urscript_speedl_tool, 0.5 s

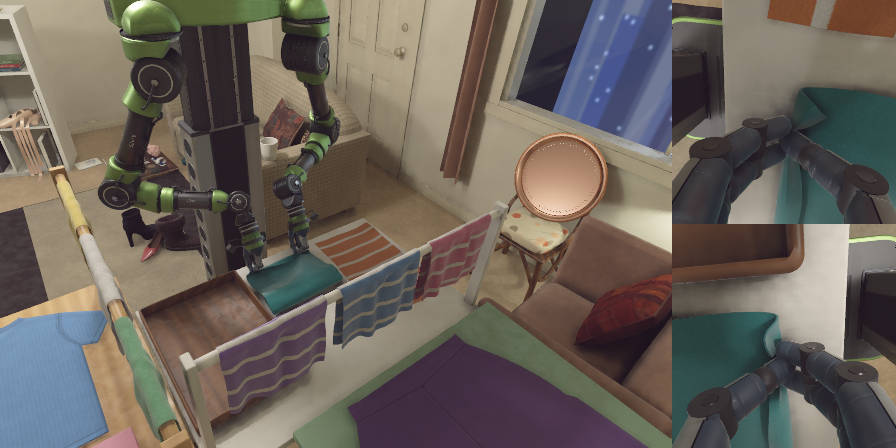R -226 979 1058, 0 100 0, -60 0 80, 0, tips 0 0 144, 12 3 146, -12 3 146. L -86 979 1163, 0 100 0, 60 0 -80, 0, tips 0 6 146, 12 -4 147, -12 -5 147. Base. Camera 1004, 3 59 80, 100 -5 0

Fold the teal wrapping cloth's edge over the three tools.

speedl(in_tool([0.000, 0.000, 0.000, 0.00, 0.00, 0.00]), a=5) # right
rq_move(210) # right
set_thumb([0.000, -0.072, 0.023]) # right
set_index([0.000, 0.062, 0.016]) # right
set_middle([0.000, 0.058, 0.016]) # right
speedl(in_tool([0.000, 0.000, 0.000, 0.00, 0.00, 0.00]), a=5) # left
rq_move(203) # left
set_thumb([0.000, 0.070, 0.022]) # left
set_index([0.000, -0.066, 0.015]) # left
set_middle([0.000, -0.062, 0.015]) # left
set_base([0.000, 0.000, 0.000])
